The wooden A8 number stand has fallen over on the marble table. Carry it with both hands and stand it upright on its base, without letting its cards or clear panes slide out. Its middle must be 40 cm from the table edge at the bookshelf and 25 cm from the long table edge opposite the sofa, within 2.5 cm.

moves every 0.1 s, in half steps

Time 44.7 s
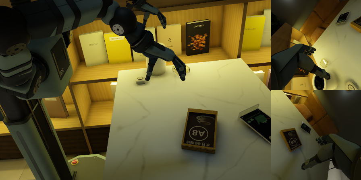C531 R509583400499600500600501496081t513490603i518589604m503590605r489590602e430526363 L512583515499600500400499504081t513510603i518411604m503411605r489410602e427508495

R498498502 L498500502
Lt506497501i500497499m500499500
L498498500t531478501i501492497m500492499r500497499
Lt549452489i503479488m500481496r499490496
R496498501 Lt543430472i504473481m500470487r497477487
Lt511424460i504477481m500471483r496474483
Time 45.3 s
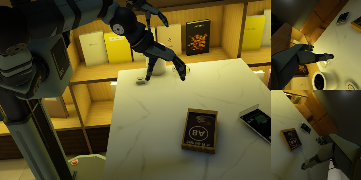C531 R509583400499600500600501496081t513490603i518589604m503590605r489590602e430526363 L512583515499600500400499504065t560470596i520393594m503392601r488399598e427508495

Lt490445468i502486486m500484489r497483488
Lt483470481i501497497m500492493r499492493
Lt489490495i501498498r499496497
Lt495502505i501506506m500518512r500508506
Lt492509511i502516513m501567513r503550517
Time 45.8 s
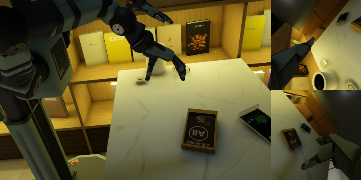C531 R509583400499600500600501496081t513490603i518589604m503590605r489590602e430526363 L512583515499600500400499504024t550416565i523382585m503377591r485382586e427508495

Lt486514513i502522516m501590481r506583494
Lt480515511i502516510m501571455r506575459
Lt485510505i500510505m500530455r504540448
Lt491506502i500506502r501508466
Lt497502500
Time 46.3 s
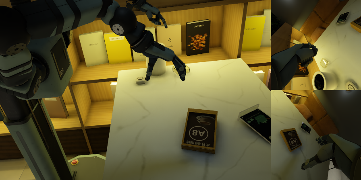C531 R509583400499600500600501496081t513490603i518589604m503590605r489590602e430526363 L512583515499600500400499504000t529433579i524405601m504467558r492469552e427508495

Lt499502500i500503501m500499495
Rt506503501i500503499m500501500
Rt531522501i501508497m500508499r500503499
Rt549548489i503521488m500519496r499511496
Rt543570472i504527481m500530487r497524487
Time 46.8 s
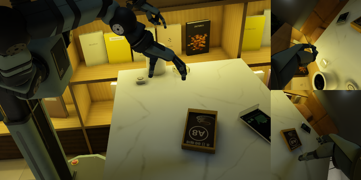C531 R509583400499600500600501496077t541507604i519597601m503598604r489594601e430526363 L512583515499600500400499504000t528434579i524408602m504466554r491469549e427508495

Rt511576460i504523481m500529483r496526483
Rt490555468i502514486m500516489
Rt483530481i501504496m501509492r499507493
Rt492510493i500499500m501503497
Rt496503499i499484510m500493505r500496503
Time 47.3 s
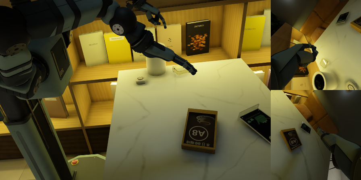C531 R509583400499600500600501496025t552584563i522618585m504627588r486618585e430526363 L512583515499600500400499504000t528434579i524408602m504466554r491469549e427508495

Rt500499502i498464510m500470513r501481511
Rt501497503i498456502m500454508r502462510
Rt504495503i498466495m500456499r503458503
Rt503497501m500473494r502468495
Ri500494497
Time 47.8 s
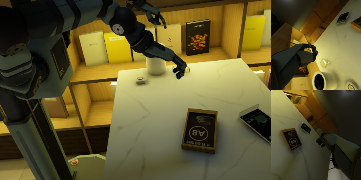C531 R509583400499600500600501496000t554581566i519569589m504575595r489573593e430526363 L512583515499600500400499504000t528434579i524408602m504466554r491469549e427508495

Rt500499501m500496498r500494497
Rr500497498
R500504502 L497504496498502500500
R506512501502500502500 L497512484498504500500
R516526501505500503500 L499526464496508501500e506500511
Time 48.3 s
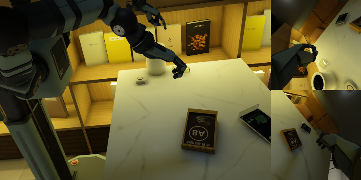C531 R510584400499600501600501496000t554580567i520567588m504571593r489566589e431526363 L512585514499600499400499505000t528434579i524408602m504466554r491469549e428509495

R526540499505500505500 L502542440492514502500e512496526
R533548499507500505500 L501550424488516502500e521502522
R535552501509500506500 L500552420489518504500e528508519
R536550499509500506500 L501552416491520504500e534512515
R536548499509500506500 L501550414488520502500e540516508
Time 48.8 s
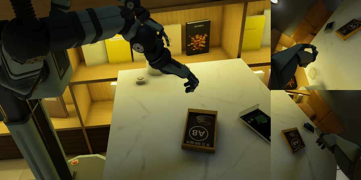C531 R519597400493599508600507497000t554580567i520567588m504571593r489566589e440533364 L513598493495599491402497521000t528434579i524408602m504466554r491469549e433510500

R535548499509500506500 L499550416488518502500e545520511
R535550499509500506500 L499550416488518502500e548524506
R536550499509500504500 L501550416488520502500
R536550499509500504500 L501552416488520502500e555536497
R535552499507500507500 L499554416489518504500e556542503
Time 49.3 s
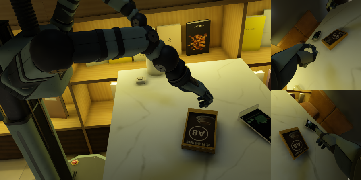C531 R530611400487598517599514498000t554580567i520567588m504571593r489566589e449541366 L513612469489598482408497538000t528434579i524408602m504466554r491469549e445516500

R535552501507500507500 L500552420488518502500
R535552501509500506500 L500554422488518502500
R533556501509500504500 L500558420490518502500e558560494
R533558499507500505500 L500560420490518502500e558566496
R531560500507500505500 L501562426490516502500e552572487
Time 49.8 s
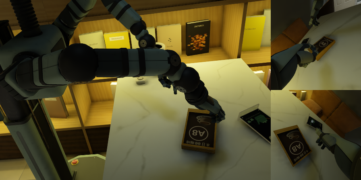C531 R539627399480595525598520499000t554580567i520567588m504571593r489566589e460552372 L513628446482595475416498554000t528434579i524408602m504466554r491469549e460531498

R531564502509500504500 L499566427490516502500e551582490
R531566500509500504500 L500566429490516502500
R527560501507500505500 L501562436490514502500e538588488
R521552502505500505500 L499554445492512502500e533584493
R515540501 L498540462494510501500
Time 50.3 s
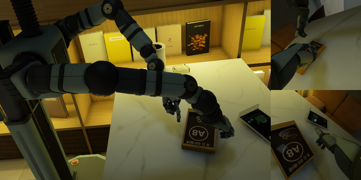C531 R548644399475592532597526501000t554580567i520567588m504571593r489566589e468568381 L514645427476592470424501565000t528434579i524408602m504466554r491469549e471552495

R506524501502500500500 L498524480496506501500
R500512502 L496512491
R496502501500500500500 L497502496
hold
R496498503
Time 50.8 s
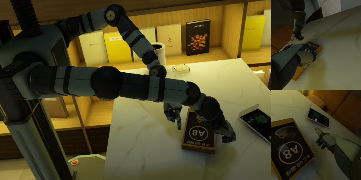C531 R549648399475591532597526502000t554580567i520567588m504571593r489566589e469573384 L513649424474592469426502567000t528434579i524408602m504466554r491469549e472558493

hold
R496498503
hold
L497496505
hold
hold
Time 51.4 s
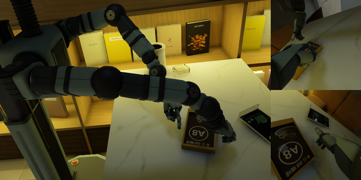C531 R549648399475591532597526502000t554580567i520567588m504571593r489566589e469573384 L513649424474592469426502567000t528434579i524408602m504466554r491469549e472557494

hold
R494506501 L495510503
R492516502500498502500 L495520505
R493530504 L497532505
R495540503 L500540502
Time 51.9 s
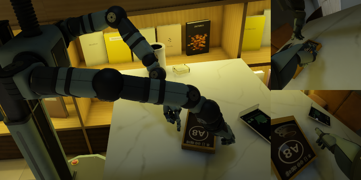C531 R549651399474591532596527503000t554580567i520567588m504571593r489566589e470576385 L513653425474592469426502567000t528434579i524408602m504466554r491469549e472560494

R493536504498500502500 L502538500
R489524504 L504526499
R485514505 L506514499
R485504505 L508504498
R485498505 L507500496
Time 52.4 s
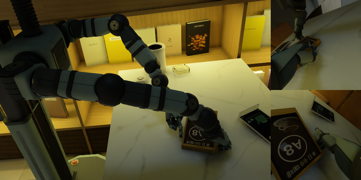C531 R547658400473591532596528503000t554580567i520567588m504571593r489566589e470579385 L515660424474592469426502567000t528434579i524408602m504466554r491469549e473568493

R487498505 L508498498
L504498499
R493500504500498502500
Li499497499
Li499496499
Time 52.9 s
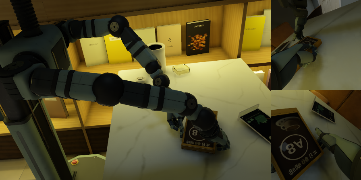C531 R546658400472591532596528503000t554580567i520569588m504571593r489566589e469578383 L516660424474592469426502567000t528434579i525411603m504466554r491469549e473569492

R493498504i500497499
R488494502 L496492501498500500500i498495498
R483484497503498504500i500496499 L489484498498502500500i498495498
R472466492506498507500 L481466496496504501500
R463452489506498509500i500495499 L473452497495506503500i499493497
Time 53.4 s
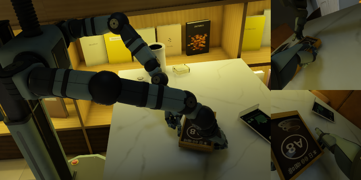C531 R542653399469589534595531504000t554580567i519570588m504571593r489566589e468574380 L513656423473591468428503569000t528434579i523410603m504466554r491469549e473566493

R460442492506498511500 L472442502495508503500
R461440498507498513500i500494499 L473438506495508503500i500493497
R466436505509498513500 L478436511495508503500i500493497
R470436512509498513500 L483434518495508503500i500492497
R478438521509498513500 L492434528495506503500i500492497
